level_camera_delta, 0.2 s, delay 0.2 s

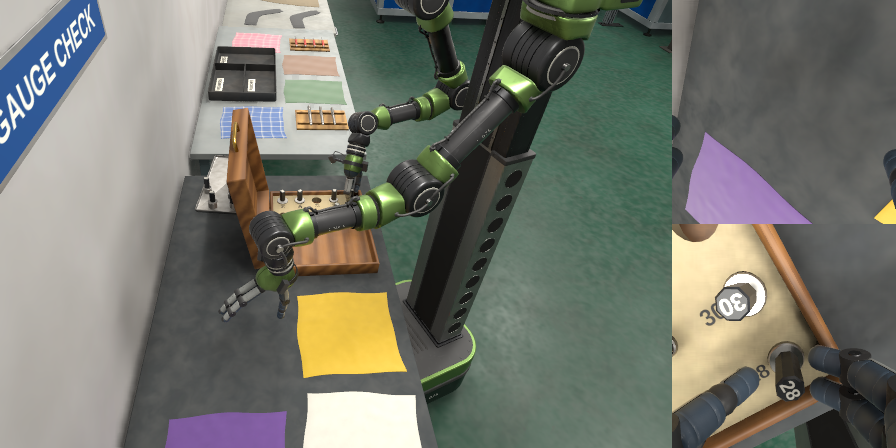R 120 952 1240, 2 100 4, 31 -4 95, 32, tips 0 -25 145, 12 24 146, -12 24 146. L -122 880 671, -43 88 -21, 78 48 39, 126, tips 0 75 145, 12 -74 147, -12 -74 147. Base. Camera 1015, 5 66 75, 100 -7 0

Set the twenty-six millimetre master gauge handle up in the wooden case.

R482454490500500500501t500500500i500500500m500501500 L500500500 B500500500
